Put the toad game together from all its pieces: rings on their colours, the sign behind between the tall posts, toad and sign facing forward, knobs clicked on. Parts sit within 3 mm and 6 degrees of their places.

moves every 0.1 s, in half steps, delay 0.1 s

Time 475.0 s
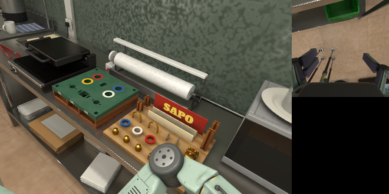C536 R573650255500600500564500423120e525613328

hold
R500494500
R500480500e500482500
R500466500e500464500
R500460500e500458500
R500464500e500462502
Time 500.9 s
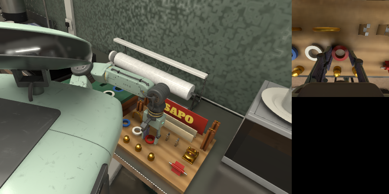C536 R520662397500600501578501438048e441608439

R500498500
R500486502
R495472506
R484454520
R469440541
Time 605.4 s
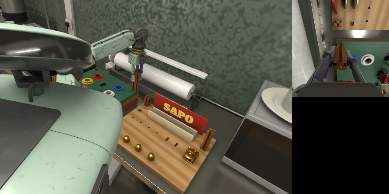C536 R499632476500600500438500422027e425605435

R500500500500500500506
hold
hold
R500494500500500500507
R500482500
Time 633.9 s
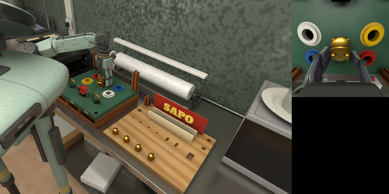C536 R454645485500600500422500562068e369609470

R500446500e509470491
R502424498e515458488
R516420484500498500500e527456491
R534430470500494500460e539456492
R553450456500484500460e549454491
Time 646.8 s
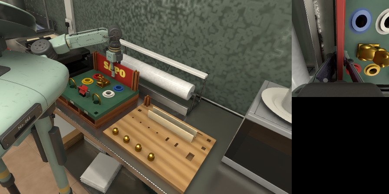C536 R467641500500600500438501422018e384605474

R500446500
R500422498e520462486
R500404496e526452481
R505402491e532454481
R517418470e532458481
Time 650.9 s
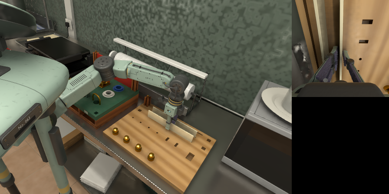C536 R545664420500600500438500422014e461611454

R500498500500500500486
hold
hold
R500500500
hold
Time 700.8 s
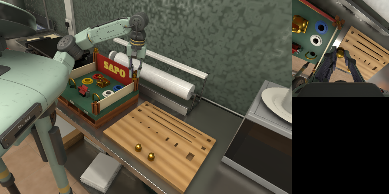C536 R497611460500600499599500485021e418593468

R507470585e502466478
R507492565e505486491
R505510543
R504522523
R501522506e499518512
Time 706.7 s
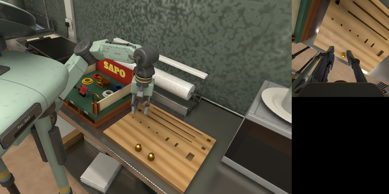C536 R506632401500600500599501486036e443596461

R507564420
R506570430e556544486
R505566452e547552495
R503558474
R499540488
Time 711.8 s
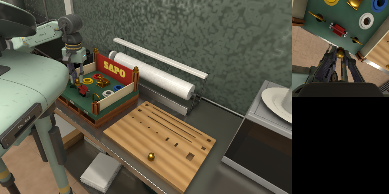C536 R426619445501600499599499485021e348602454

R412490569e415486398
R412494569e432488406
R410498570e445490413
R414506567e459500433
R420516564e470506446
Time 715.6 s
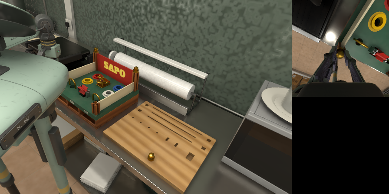C536 R392631471500600500599500485021e325605423

hold
R500524504
R500516502
R500508502
R500504502
R500500500
R500498500
hold
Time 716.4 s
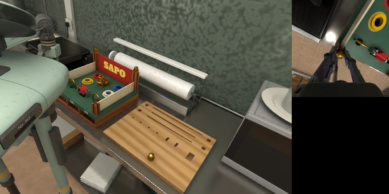C536 R392631471500600500599500485021e325605422

hold
R500498500500500500510
R500498500500500500507
hold
hold
R500494500500500500516
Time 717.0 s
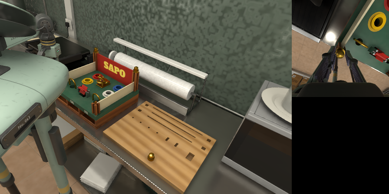C536 R392630471500600500599500485028e325605422

R502482500
R511464493e512472497
R524446481e520464504
R544444465500500500495e524470521
R566460449e528478535
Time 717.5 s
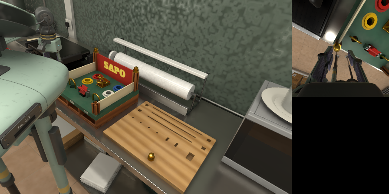C536 R400618465500600501599500486044e328599424

R581476439e534474538
R586492433498500500500e537478542
R588504429e541480547
R586514433
R588518433e550468536
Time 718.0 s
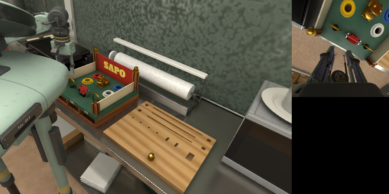C536 R421618449499600501599501485036e339591435

R588518431e563484563
R588518433e579498583
R588520435e595500587
R588518433e609498583
R588518433e620498574
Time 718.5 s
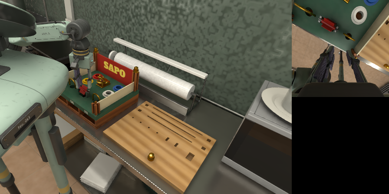C536 R447623429499600501599501485036e362588455

R586520435e630502561
R586520435e637506552
R588518433e646510541
R590518434e652516527
R590520432e657526518
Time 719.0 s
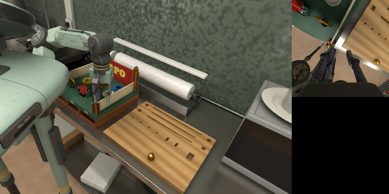C536 R469627413500600501599501485036e401589467

R588518435e652534505
R588518433e644530488
R588520433e636530473
R590522434e617518461
R588524433
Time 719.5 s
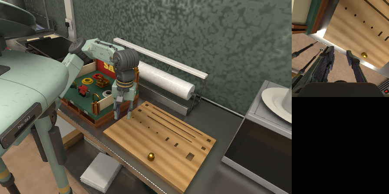C536 R493632395500600500599501485036e439596463

R588526433
R586532437e594528448
R583542441e592542450
R577554444
R559558456
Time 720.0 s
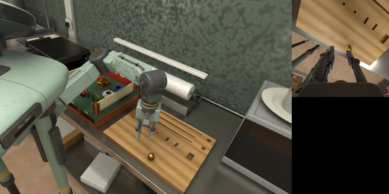C536 R516643376500600500599500485036e462601448

R542562470
R524554487
R511538495500500500500
R502522500
hold
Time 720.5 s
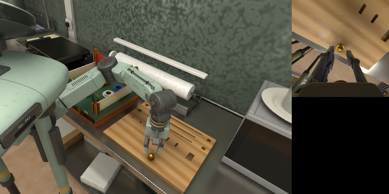C536 R521653373500600501599500485036e468606445

hold
hold
R500508500
R500520500
R500530502
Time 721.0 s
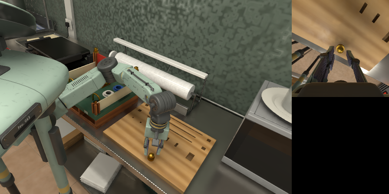C536 R521656373500600500599500485036e468608446

R500534502498500500496e499512508
R500526500
R500516500500500500500
hold
hold
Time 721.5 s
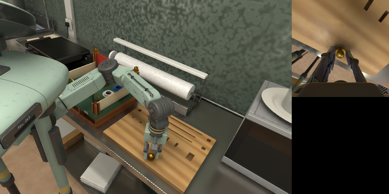C536 R521661374500600500599500485032e468610447

R500500500500500500478
hold
hold
hold
hold
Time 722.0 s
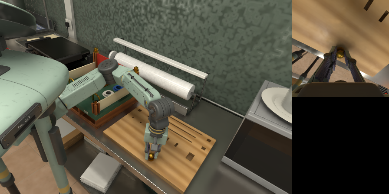C536 R521661374500600500599500485022e468610447

hold
hold
hold
R500498500
R498488500
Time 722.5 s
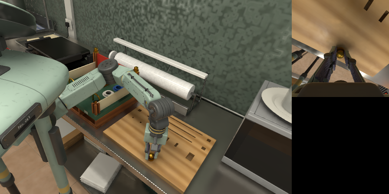C536 R521661374500600500599500485021e468610447

R494476503
R480458514
R463442526
R447438540
R434444549e439472543
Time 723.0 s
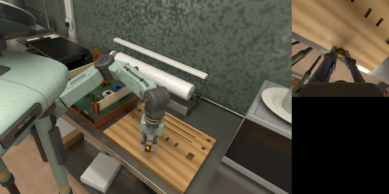C536 R511648380501600500599499485021e461605452

R427448554
R423450556
R421454556
R423458556
R421458558
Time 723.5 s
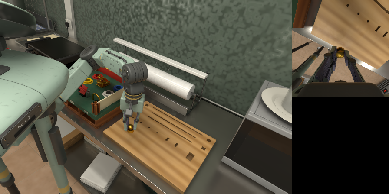C536 R493636394501600500599499486021e442601464

R419458557
R421460558
R423462558e409494526
R421464560e393488520
R421468558e401500517
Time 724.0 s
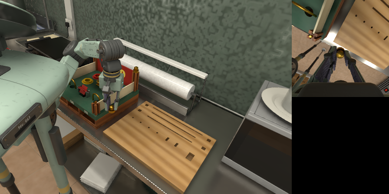C536 R469624411501600500599499486021e417601473

R425474554e400500511
R434486547e405502507
R452502535e421502501
R469518523e436502497
R485524512e460504498
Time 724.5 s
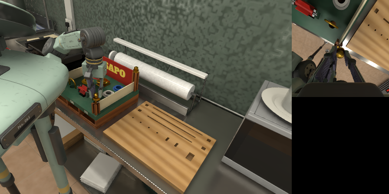C536 R455624421500600500599500486021e394602474

R496520504500500500500
R500510500
R500504500
hold
hold
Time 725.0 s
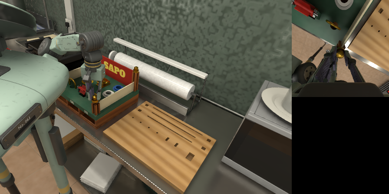C536 R455627421500600500599500486021e392603474

hold
R502502502
R502504504
R502506502
R500508500
R500510500
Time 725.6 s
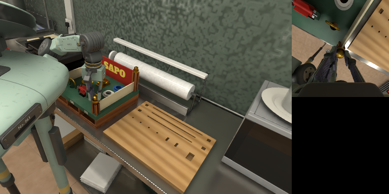C536 R455628421500600500599500485021e392604474

R500512500
R500510500
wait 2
R500506500
R500510502
R502514502
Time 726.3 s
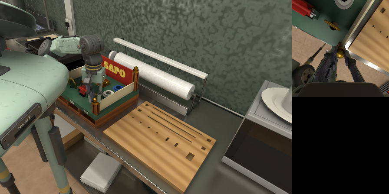C536 R455630421500600500599500486021e391605475

R502520502
R502524502e492504501
R502526502e486500498
R502526502e490502499
hold
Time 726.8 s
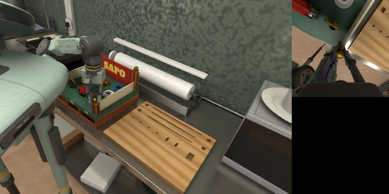C536 R455631421500600500599500486021e390604474

hold
R502516502
R500508502
R500504502
R500500502
hold
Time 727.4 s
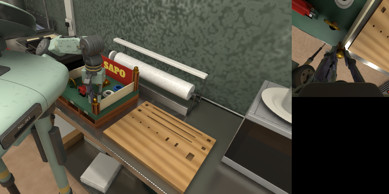C536 R455631421500600499599500485021e390604474

hold
R500500502502500500510
R500500500500500500507
hold
R500500500
R500492500500500500516
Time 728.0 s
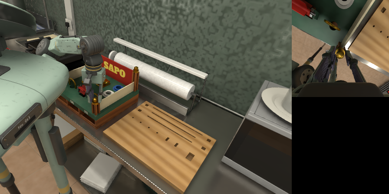C536 R455631422500600500599500486028e390604474

R502480500
R513462495
R530440487
R555436478502500500531
R580446467
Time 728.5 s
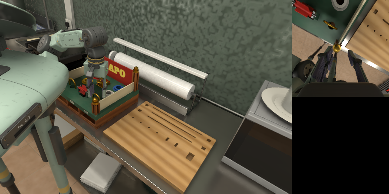C536 R462618419500600500599500485048e397594470

R593464462e599462475
R597476461e611484480
R586494465e591490480
R567514473e576510490
R544526483e560528503
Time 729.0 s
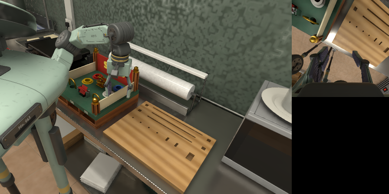C536 R486615409499600500599501485070e423589464

R521528492
R506518497
R500508500
hold
hold
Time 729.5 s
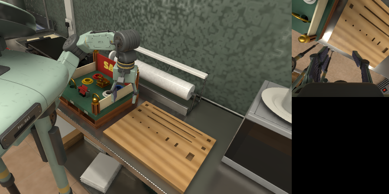C536 R487618409500600500599500485070e426592465

hold
hold
hold
hold
hold
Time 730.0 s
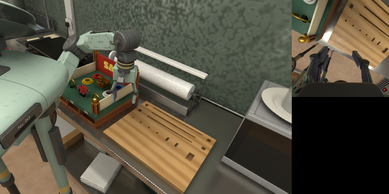C536 R487618409500600500599500485070e426592465

hold
hold
hold
hold
hold
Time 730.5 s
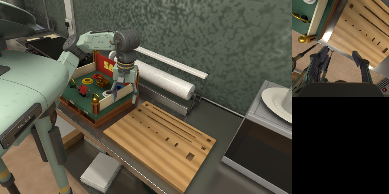C536 R487618409500600500599500485070e426592465

done
